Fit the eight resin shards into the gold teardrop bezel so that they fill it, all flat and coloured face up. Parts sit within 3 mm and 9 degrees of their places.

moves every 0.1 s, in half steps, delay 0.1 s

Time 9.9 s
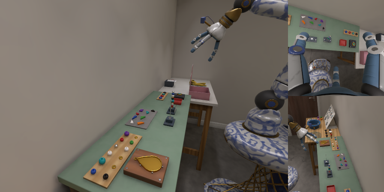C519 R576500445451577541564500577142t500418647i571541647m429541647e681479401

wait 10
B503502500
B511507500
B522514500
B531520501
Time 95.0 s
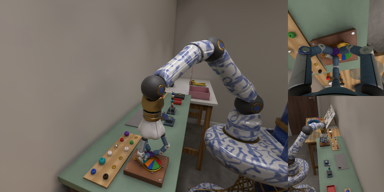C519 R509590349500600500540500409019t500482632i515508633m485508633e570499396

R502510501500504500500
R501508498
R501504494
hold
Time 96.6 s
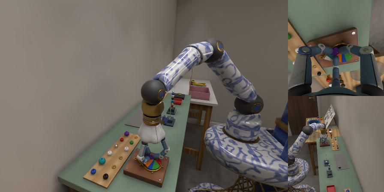C519 R509593348500600500539500408019t500482632i515508633m485508632e569500395

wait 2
Ri497499498m503499499
R500498500t500501500i499500500m501500500
R500494500t500499500i501500500m499500500
R502490501t500498500i502501500m499501500
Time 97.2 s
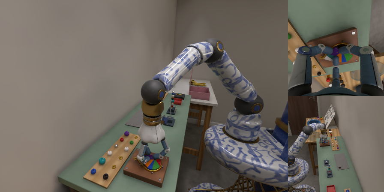C519 R509593348500600500539500408019t500482632i515508633m485508633e568500395

R502482501t500497500m498501500
R500474500t500496500i504503500m496503500
R500474500
R500480500
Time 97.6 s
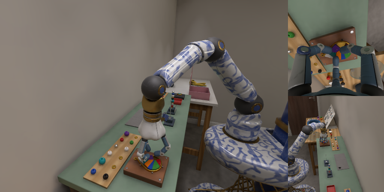C519 R509589348500600500539500408024t500479632i517510633m483509633e570499396

R500488500
hold
hold
hold
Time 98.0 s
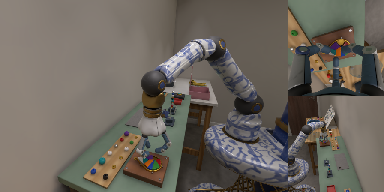C519 R509586348500600500539500408029t500478632i520511633m480511633e571498396

R500488504498504503500t500502500i498499499m502499499
R497478510495510509500t500504499i496498498m504498498
R493476524492524518500t500501499i499499499m501499499
R490480541486538529500t500500501i500500501m500500501
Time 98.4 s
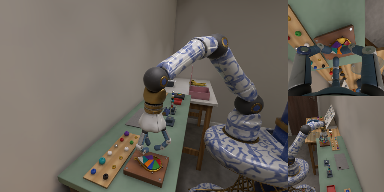C519 R509583350495600497533499406024t500480632i517510632m483510632e573496397

R485484561477556535500t500499501
R482488578471572534500
R481494588469580528500
R482496594468586523500
